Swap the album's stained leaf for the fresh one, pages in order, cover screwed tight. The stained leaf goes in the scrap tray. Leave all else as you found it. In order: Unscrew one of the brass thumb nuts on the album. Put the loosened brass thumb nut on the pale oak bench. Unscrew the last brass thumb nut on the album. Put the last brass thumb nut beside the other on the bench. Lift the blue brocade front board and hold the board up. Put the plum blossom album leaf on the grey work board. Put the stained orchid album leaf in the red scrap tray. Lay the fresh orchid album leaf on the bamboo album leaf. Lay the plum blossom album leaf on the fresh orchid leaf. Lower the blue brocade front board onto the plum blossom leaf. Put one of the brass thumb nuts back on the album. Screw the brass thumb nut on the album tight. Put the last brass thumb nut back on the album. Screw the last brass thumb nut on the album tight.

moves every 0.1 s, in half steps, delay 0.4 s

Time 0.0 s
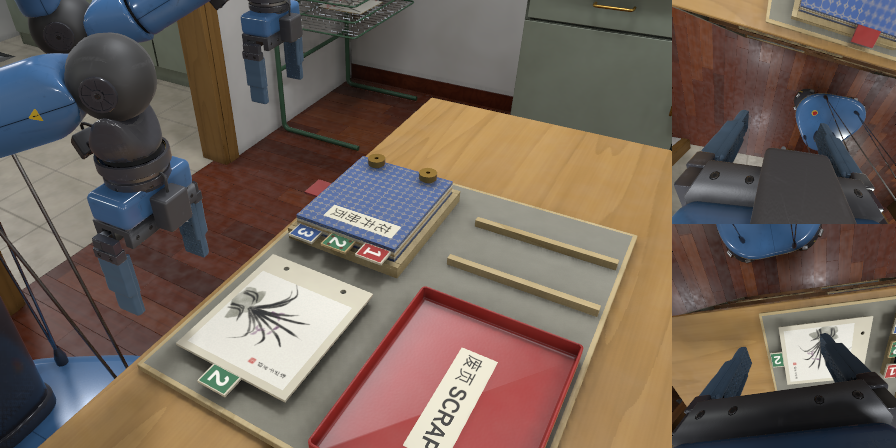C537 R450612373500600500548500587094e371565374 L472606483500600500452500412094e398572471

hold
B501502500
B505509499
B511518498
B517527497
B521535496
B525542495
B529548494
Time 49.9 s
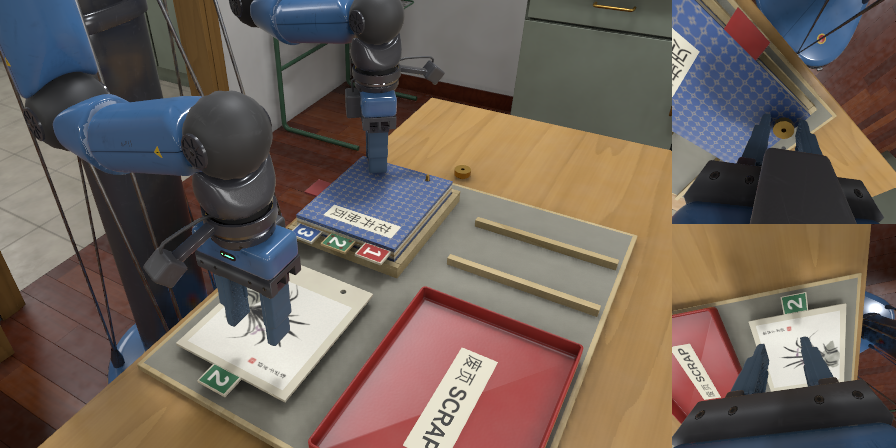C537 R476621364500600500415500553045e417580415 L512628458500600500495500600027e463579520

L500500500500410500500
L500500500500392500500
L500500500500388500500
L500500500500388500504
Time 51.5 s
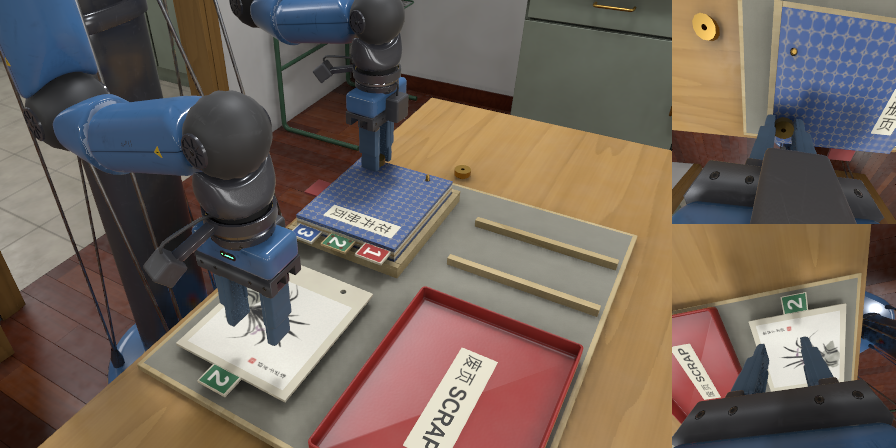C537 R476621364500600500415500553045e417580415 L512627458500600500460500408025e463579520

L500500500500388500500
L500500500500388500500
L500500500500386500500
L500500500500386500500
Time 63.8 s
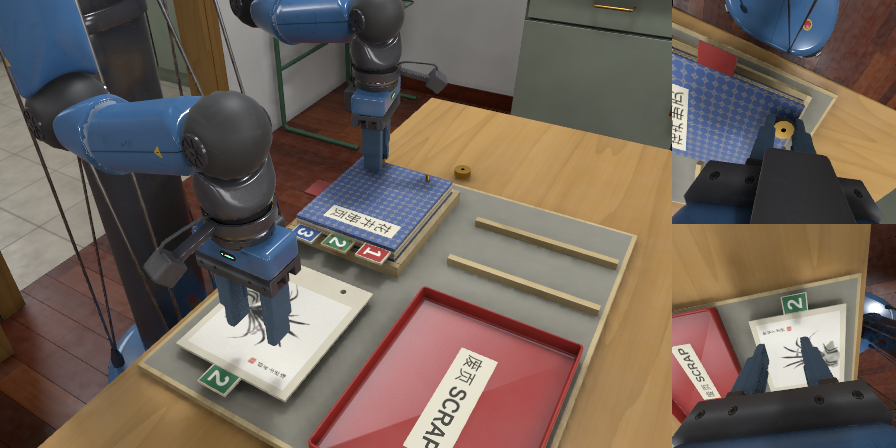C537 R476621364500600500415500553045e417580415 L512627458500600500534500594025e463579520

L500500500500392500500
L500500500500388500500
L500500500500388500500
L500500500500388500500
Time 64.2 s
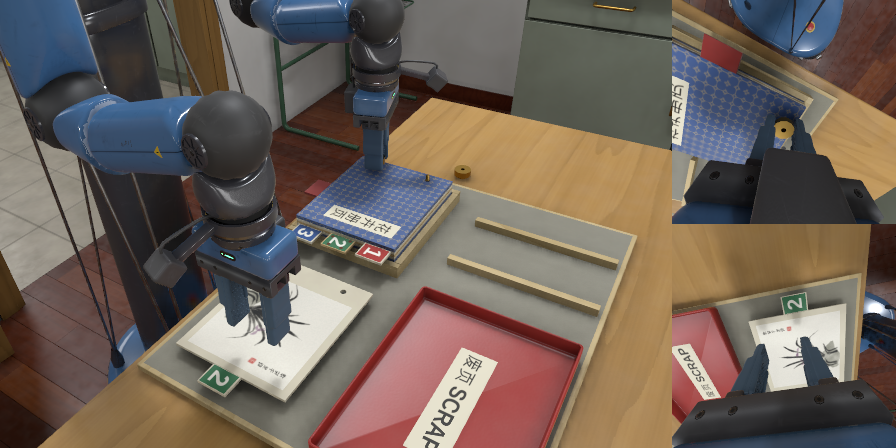C537 R476621364500600500415500553045e417580415 L512627458500600500510500599025e463579520

L500500500501388498500
L500500500501388498500
L500500500500388500500
L499500502500388500500
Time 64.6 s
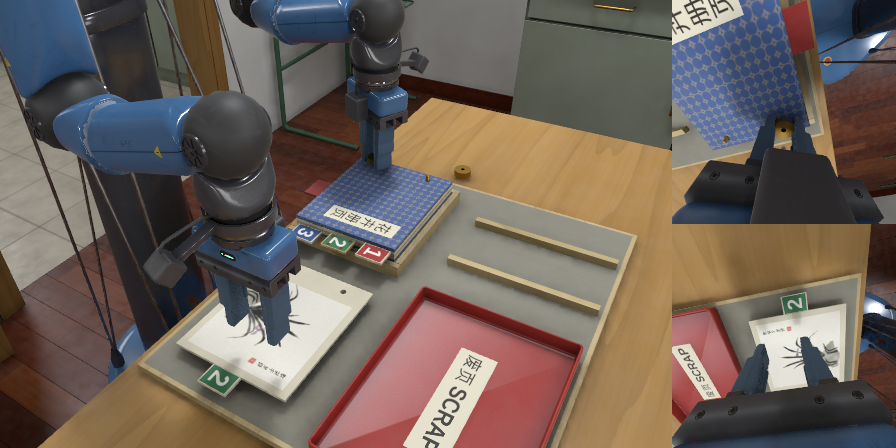C537 R476621364500600500415500553045e417580415 L512627458500600500433500574025e463579520

L499500502500388500500
L500500500500388500500
L500500500500388500500
L500500500500388500500
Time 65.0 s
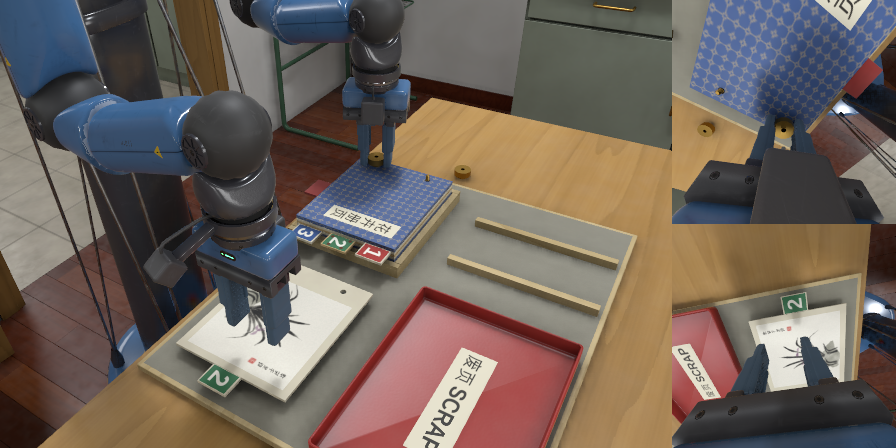C537 R476621364500600500415500553045e417580415 L512627458500600500400500498025e463579520

L500500500501390498500
L500500500501390498500
L500500500500388500500
L500500500500388500500
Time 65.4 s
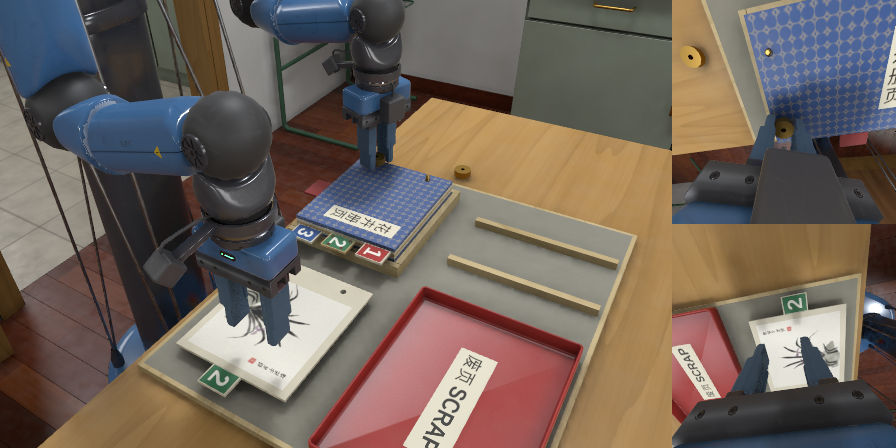C537 R476621364500600500415500553045e417580415 L512627458500600500435500424025e463579520

L500500500500388500500
L500500500500388500500
L500500500500388500500
L500500500500388500500
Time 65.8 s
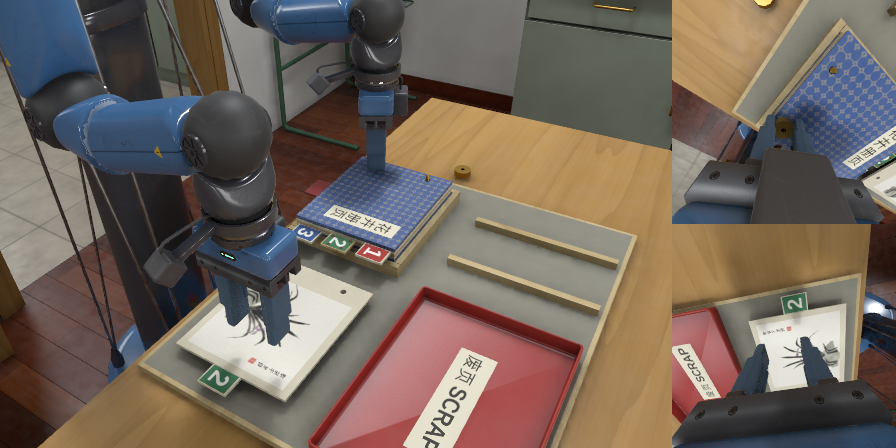C537 R476621364500600500415500553045e417580415 L512627458500600500513500401025e463579520

L500500500501388498500
L500500500501388498500
L500500500500388500500
L500500500500396500500
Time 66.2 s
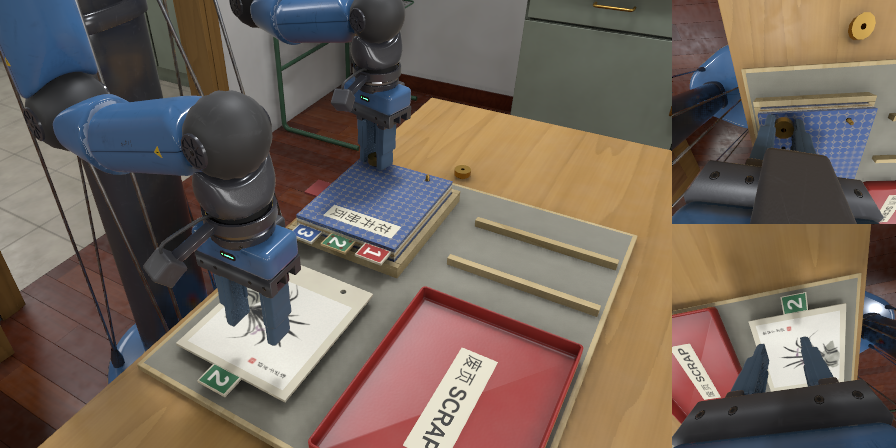C537 R476621364500600500415500553045e417580415 L512627458500600500583500444025e463579520

L500500500500434500500
hold
hold
hold
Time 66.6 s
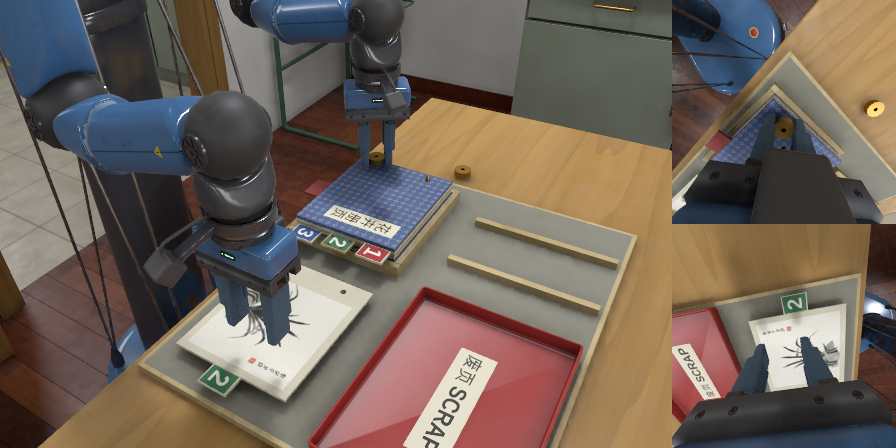C537 R476621364500600500415500553045e417580415 L512627458500600500597500525025e463579520

L500500500500500500512
hold
hold
hold
L500500500500526500500
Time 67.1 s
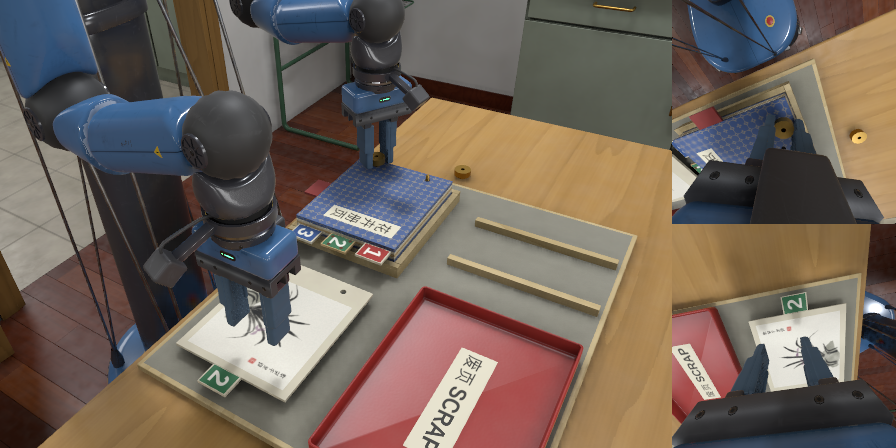C537 R476621364500600500415500553045e417580415 L512627458500600500591500543025e463579520

L500500500500572500500
L500500500500604500500
L500500500500614500500
L500498500500616500500
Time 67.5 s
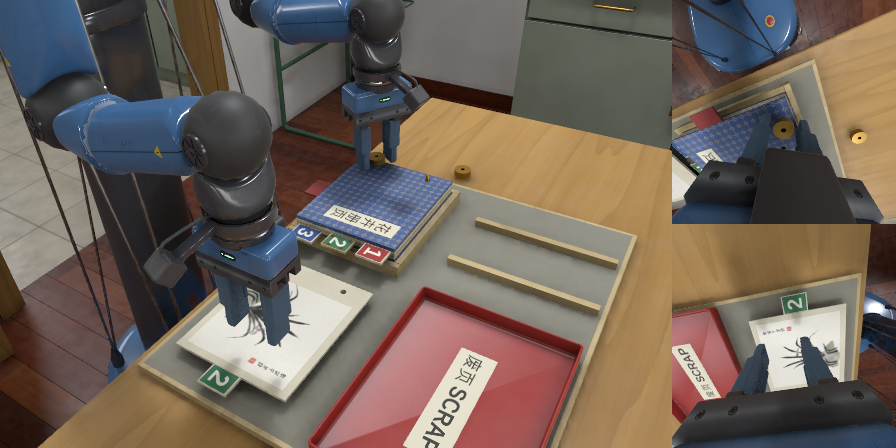C537 R476621364500600500415500553045e417580415 L512627458500600500592500540037e463579520

L499498502500616500500
L499500502500614500500
L500500500500614500500
L500500500500616500500
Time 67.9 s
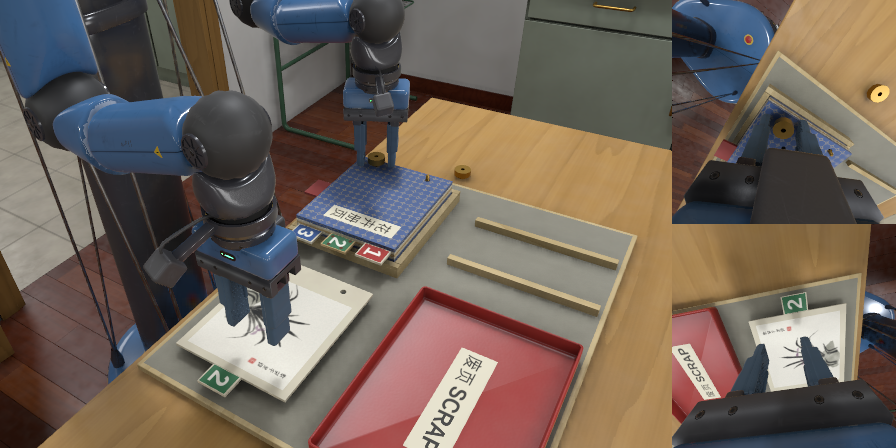C537 R476621364500600500415500553045e417580415 L512627458500600500594500466037e463579520

L500500500500616500500
L500500500500614500500
L500500500502614501500
L500500500502616501500
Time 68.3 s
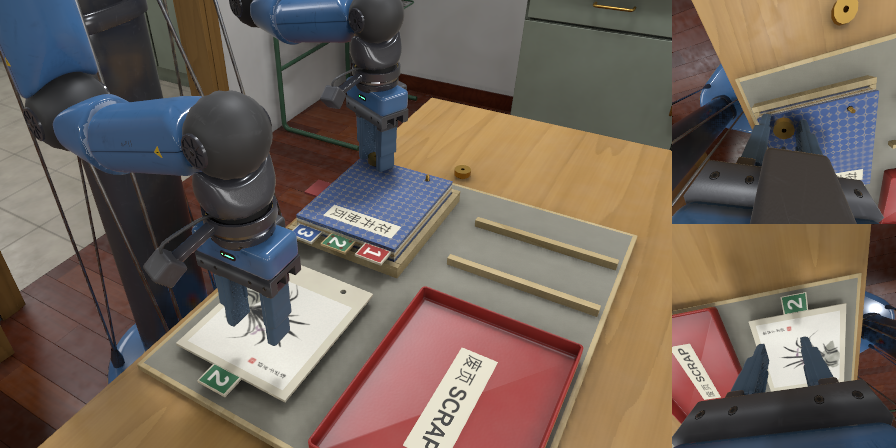C537 R476621364500600500415500553045e417580415 L512627458500600500534500406037e463579520

L500498500500616500500
L500498500500616500500
L500500500500616500500
L500500500500614500500
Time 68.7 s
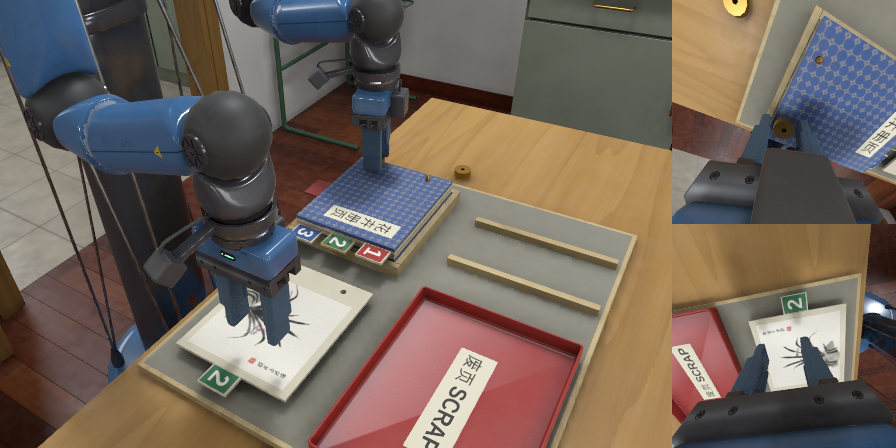C537 R476621364500600500415500553045e417580415 L512627458500600500450500413037e463579520

L500500500500614500500
L500500500500590500482
L500500500500544500500
hold
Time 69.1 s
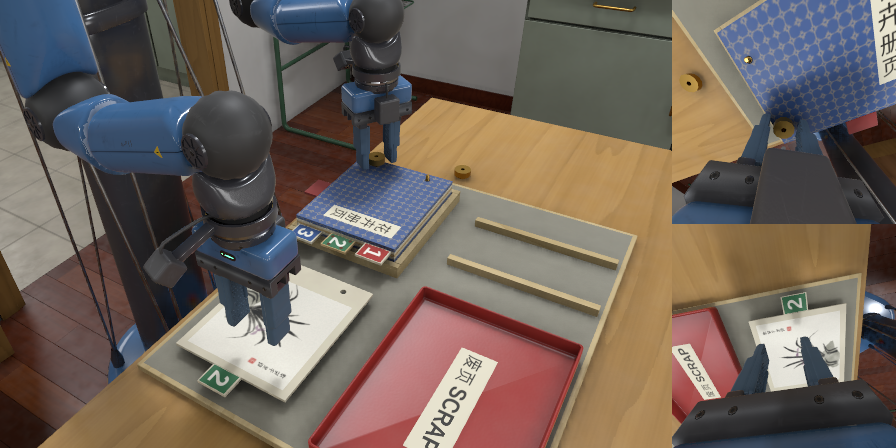C537 R476621364500600500415500553045e417580415 L512627458500600500401500483037e463579520

hold
hold
hold
L500500500500474500500
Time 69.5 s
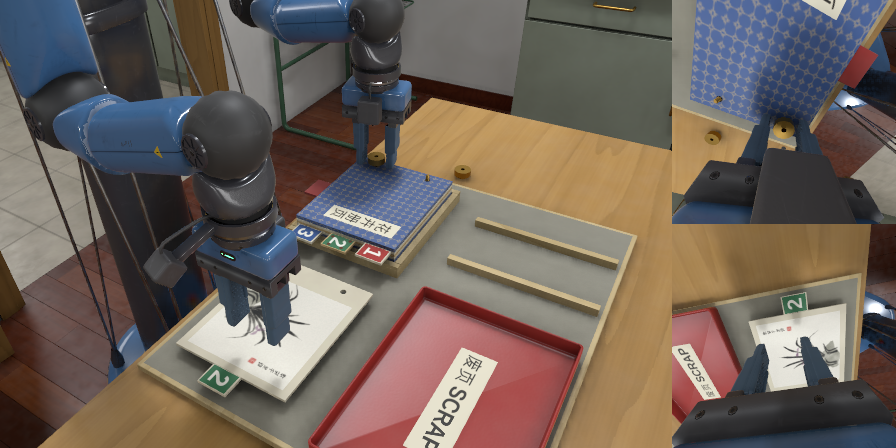C537 R476621364500600500415500553045e417580415 L512627458500600500406500534035e463579520

L500498500500428500493
L500498500500396500504
L500500500500386500500
L500500500500384500500
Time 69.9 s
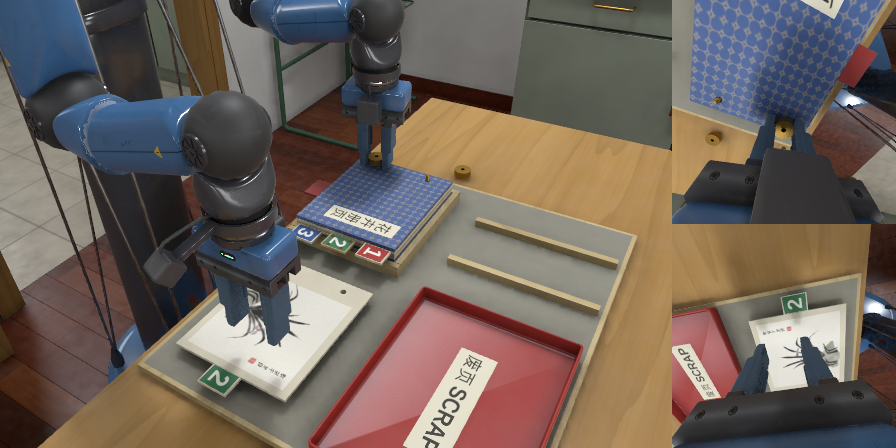C537 R476621364500600500415500553045e417580415 L512627458500600500405500532025e463579520

L500498500500384500500
L500498500500384500500
L500498500500384500500
L500498500500384500500
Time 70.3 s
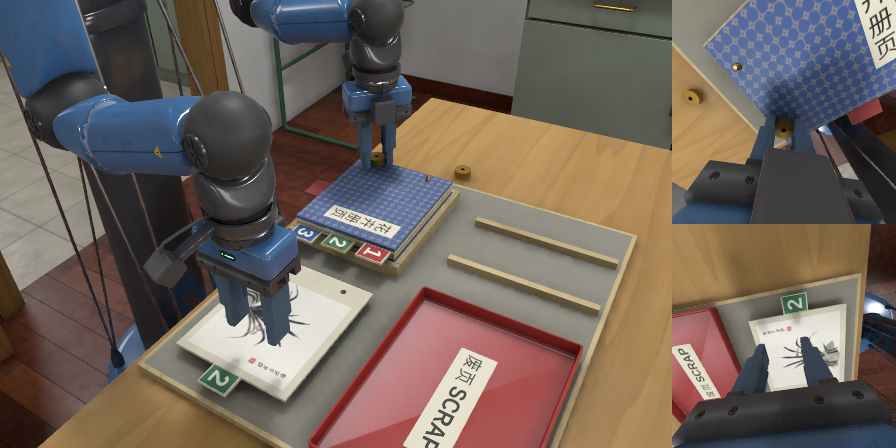C537 R476621364500600500415500553045e417580415 L512627458500600500410500457025e463579520

L500500500500386500500
L500500500500386500500
L500498500500384500500
L500498500500384500500
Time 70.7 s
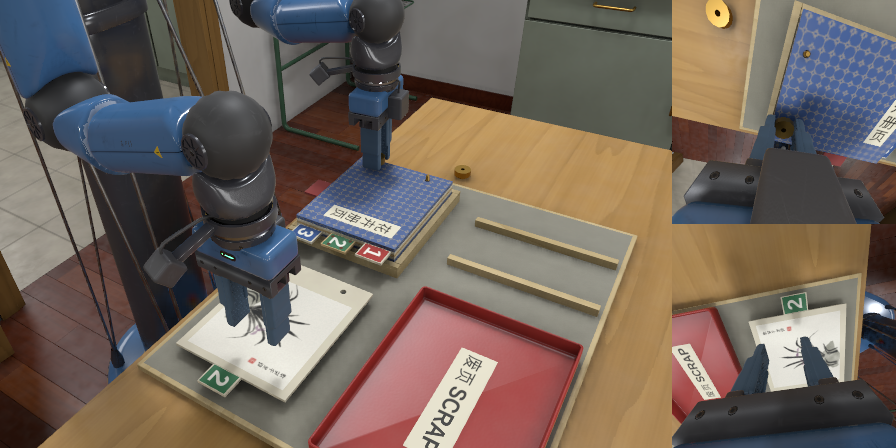C537 R476621364500600500415500553045e417580415 L512627458500600500475500403025e463579520

L499498502500384500500
L499498502500384500500
L499498502500384500500
L500498500500386500500
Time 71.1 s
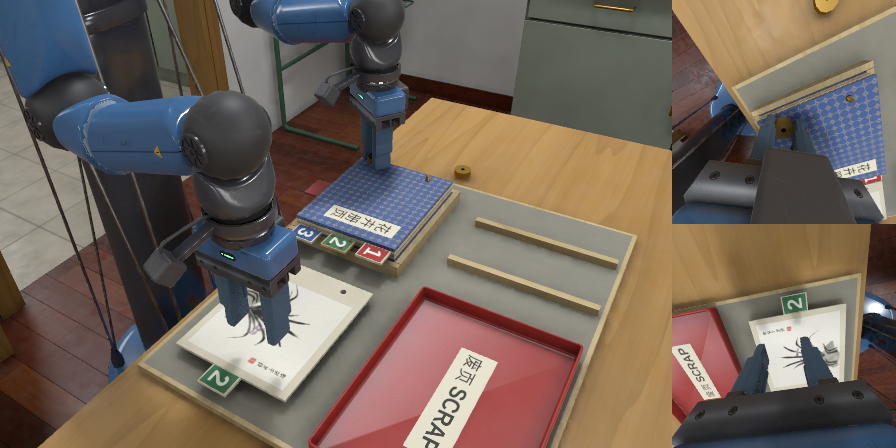C537 R476621364500600500415500553045e417580415 L512627458500600500558500419025e463579520

L500494500500386500500
L500494500501410498500
L500496500501456498500
hold
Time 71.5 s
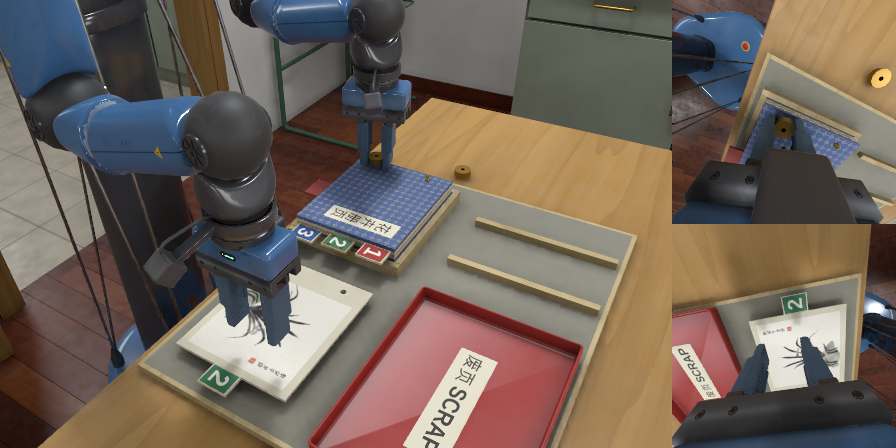C537 R476621364500600500416500553045e417580415 L512627458500600500600500492025e463579520

hold
L499490502500524500500
L504480506500550500500
L525482524500570500500
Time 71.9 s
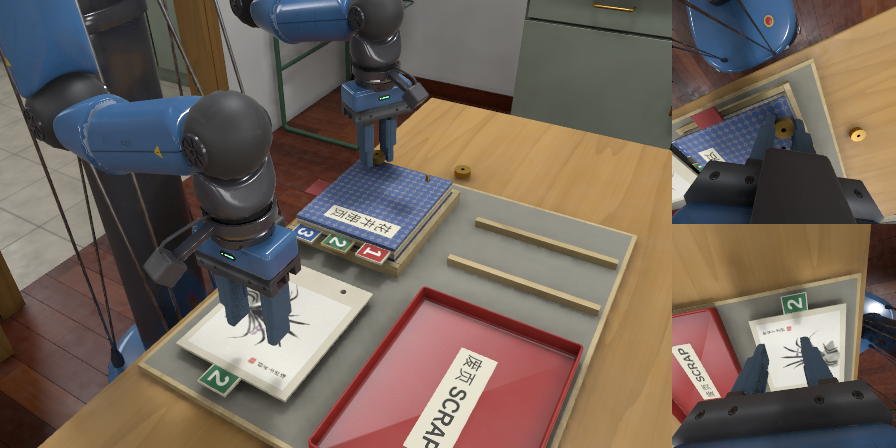C537 R476621364500600500415500553045e417580415 L512626458501600500590499543025e463579520

L545490545502582501500
L554496554502586501500
L556500557500586500500
L556504557500586500500
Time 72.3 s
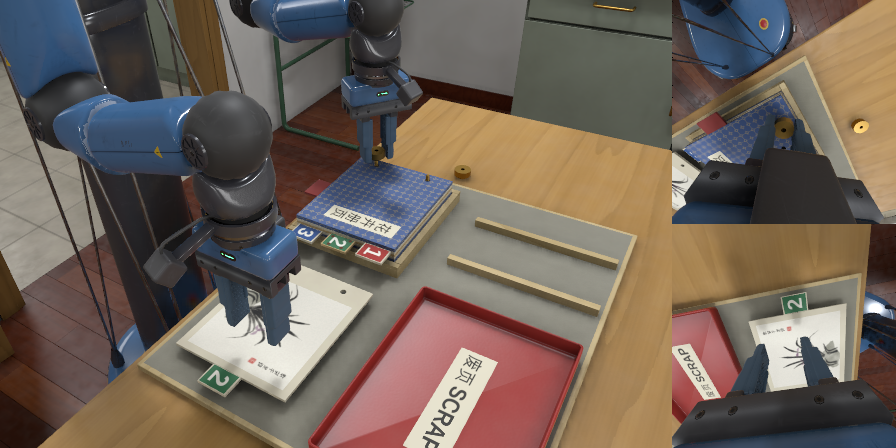C537 R476621364500600500415500553045e417580415 L513623459501600500598499519025e463579520

L550518549501590498500
L540536541501596498500
L524556526502594501500
L511570511502588501500
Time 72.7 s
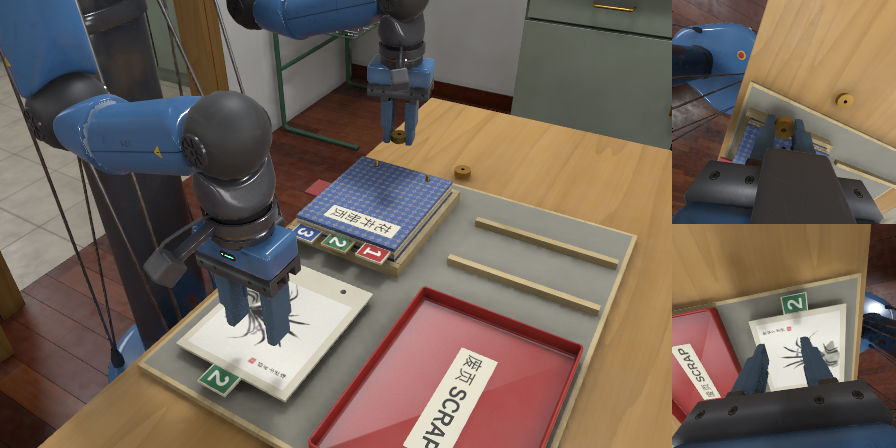C537 R476621364500600500415500553045e417580415 L525623471500600500590500456025e462580517

L501560503501562498500
L499538502499530497500
L498518499500510500500
L498506499500504500521
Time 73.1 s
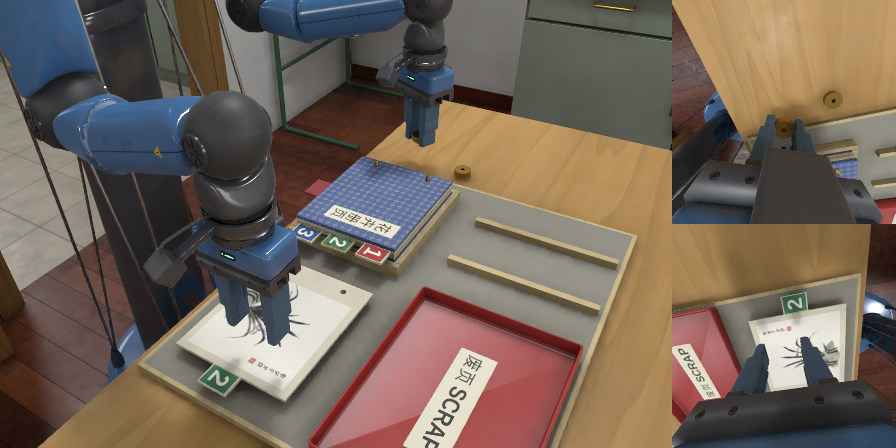C537 R476621364500600500416500553045e417580415 L532633478499600500541501409025e462580515

hold
L500500500
hold
hold
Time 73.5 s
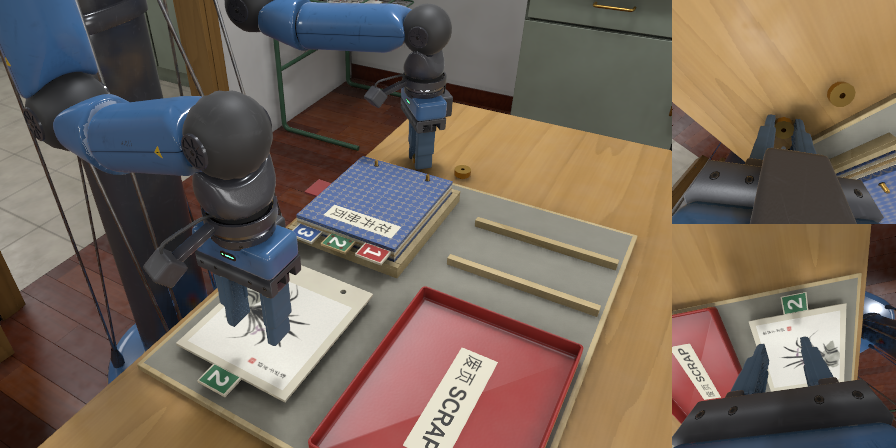C537 R476621364500600500415500553045e417580415 L532640478500600500520500402025e461580515

hold
hold
hold
L500484500
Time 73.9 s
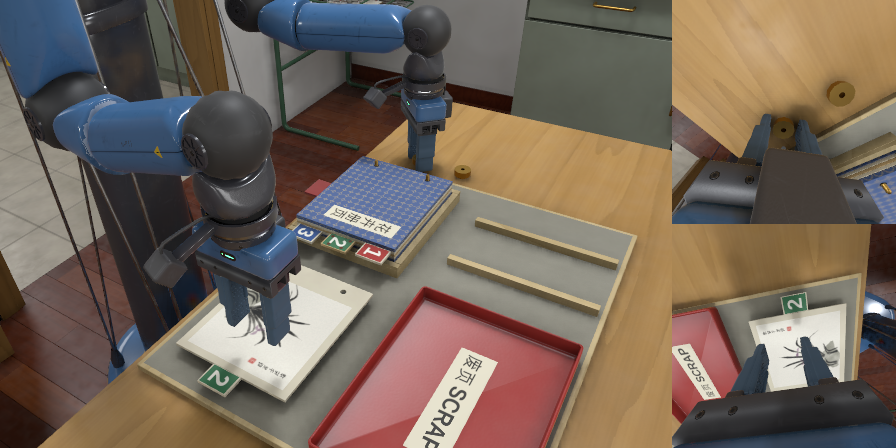C537 R476621364500600500415500553045e417580415 L532640478500600500519500402046e461580515

L500464500
L500436500
L495420496500502500506
L472434479500514500500
L443462458500526500500
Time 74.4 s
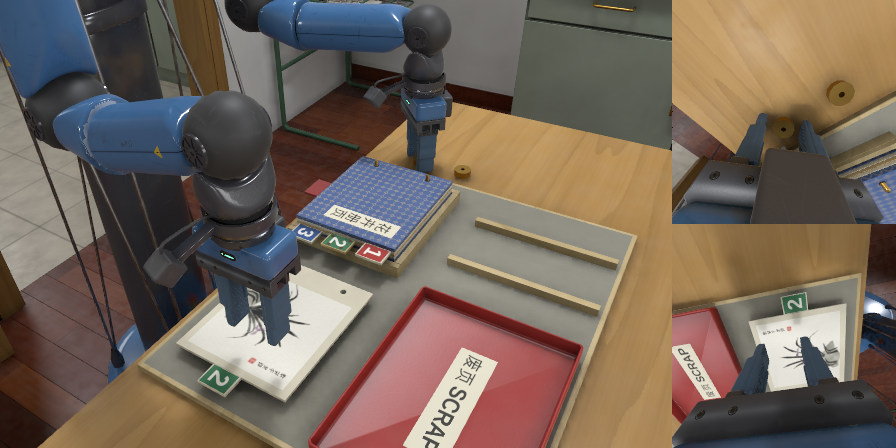C537 R476621364500600500415500553045e417580415 L532638478500600500519500402046e461580515

L427484445501536503500
L420496438501540503500
L417502435499540502500
L417502435497540501500
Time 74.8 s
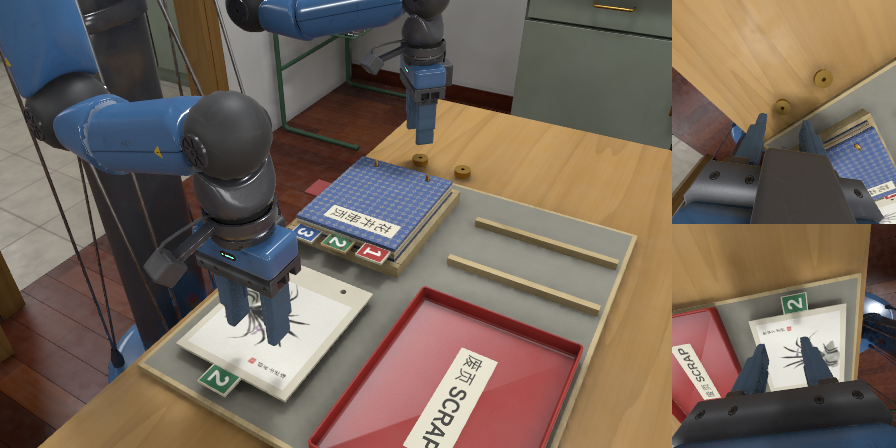C537 R476621364500600500415500553045e417580415 L528624475501600500512500401046e460579517

L417502435499542502500
L417502435500542500500
L419502436499540502500
L425504442499536502500
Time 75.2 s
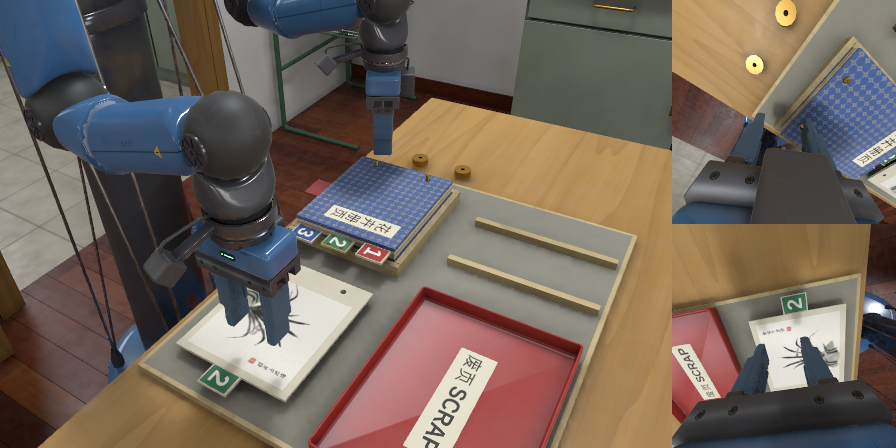C537 R476621364500600500415500553045e417580415 L511623461500600501483501401052e462579523

L449514460499524502500
L475522480497512501500
L492516493
hold
